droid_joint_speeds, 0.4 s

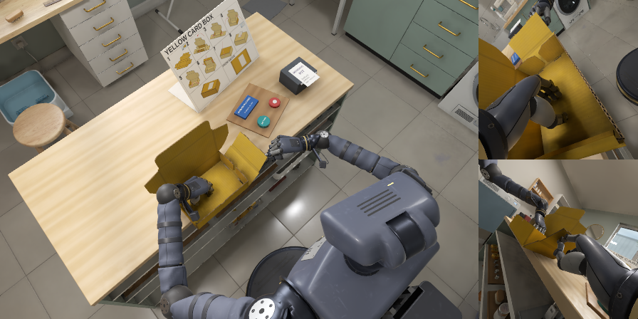R joints -1 40 -14 94 132 -47 -98, 477 -179 896, 38 67 -63, 31 55 77, 0, tips 33 78 94, 29 108 122, 5 40 64, -10 37 59, -22 37 54. L joints 41 30 -44 86 75 -77 -53, 524 113 878, 0 3 -100, -5 100 3, 37, tips 15 -21 125, 21 -73 125, 4 -73 125, -12 -73 122, -27 -75 109. Torso joints 748. Base. Camera 124 260 2025, 34 -28 -90, -66 -75 -1

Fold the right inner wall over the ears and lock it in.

[0.94, 0.04, -0.62, -0.26, -0.28, -0.50, 0.51, 1.00, 0.000, 0.000, 0.000, 0.000, 0.005, 0.000, 0.000, 0.000, 0.000, 0.000, 0.000, 0.000, 0.000, 0.000, 0.000, 0.00, 0.00, 0.00, 0.00, 0.00, 0.00, 0.00, 0.55, 0.000, 0.000, 0.000, 0.000, 0.000, 0.000, 0.000, 0.000, 0.000, 0.000, 0.000, 0.000, 0.000, 0.000, 0.000, 0.002, 0.000, 0.000, 0.000]
